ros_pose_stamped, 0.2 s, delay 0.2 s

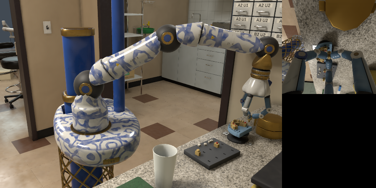R 337 527 87, -2 -7 -100, 99 -15 -1, 11, tips 0 -13 133, 12 7 133, -11 7 133. Base. Camera 995 -148 463, -88 34 -32, 35 94 1
pose: {position: {x: 0.3373, y: 0.5266, z: 0.0866}, orientation: {x: 0.759, y: 0.650, z: -0.030, w: 0.018}}
gripper: {position: 0.0105}
thumb: {thumb_x: 0.0000, thumb_y: -0.0131, thumb_z: 0.1330}
index: {index_x: 0.0119, index_y: 0.0067, index_z: 0.1330}
middle: {middle_x: -0.0113, middle_y: 0.0066, middle_z: 0.1327}
base: {forward: 0.0000, left: 0.0000, turn_left: 0.000}

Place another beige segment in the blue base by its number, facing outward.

pose: {position: {x: 0.3382, y: 0.5262, z: 0.0796}, orientation: {x: 0.758, y: 0.651, z: -0.028, w: 0.016}}
gripper: {position: 0.0000}
thumb: {thumb_x: 0.0000, thumb_y: -0.0112, thumb_z: 0.1323}
index: {index_x: 0.0088, index_y: 0.0049, index_z: 0.1307}
middle: {middle_x: -0.0093, middle_y: 0.0046, middle_z: 0.1307}
